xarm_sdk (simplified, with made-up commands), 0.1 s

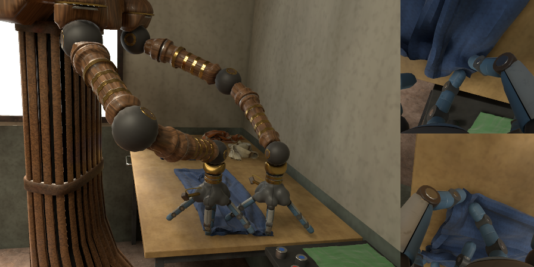R 525 -179 820, 0 1 -100, 1 100 1, 13, tips 0 -17 179, 146 0 158, 0 16 178, -146 0 158. L 729 -117 822, 0 0 -100, 1 100 0, 13, tips 0 16 179, 146 0 158, 0 -17 179, -146 0 158. Base. Camera 669 -1361 1484, -16 95 -26, 98 18 7
right.set_servo_cartesian([524.7, -179.2, 820.4, 179.6, 0.1, 179.2])
right.set_gripper_position(57)
right.move_thumb(0.0, -16.5, 179.2)
right.move_index(146.0, 0.0, 157.6)
right.move_middle(0.0, 16.1, 178.4)
right.move_ring(-145.7, 0.0, 157.7)
left.set_servo_cartesian([728.8, -117.3, 821.9, -180.0, 0.3, 179.6])
left.set_gripper_position(57)
left.move_thumb(0.0, 15.7, 179.4)
left.move_index(145.8, 0.0, 157.5)
left.move_middle(0.1, -17.1, 178.9)
left.move_ring(-146.1, 0.0, 157.5)
base.move(0.0, 0.0, 0.0)

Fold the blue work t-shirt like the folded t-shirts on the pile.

right.set_servo_cartesian([524.5, -177.9, 817.7, 179.8, 0.0, 179.2])
right.set_gripper_position(20)
right.move_thumb(0.0, -10.6, 178.7)
right.move_index(146.2, 0.0, 157.7)
right.move_middle(0.0, 12.2, 179.0)
right.move_ring(-146.5, 0.0, 157.4)
left.set_servo_cartesian([728.1, -114.3, 819.7, -180.1, 0.2, 179.6])
left.set_gripper_position(15)
left.move_thumb(0.0, 9.6, 179.4)
left.move_index(146.6, 0.0, 156.8)
left.move_middle(0.1, -12.1, 178.9)
left.move_ring(-145.8, 0.0, 157.7)
base.move(0.2, -0.2, 0.0)
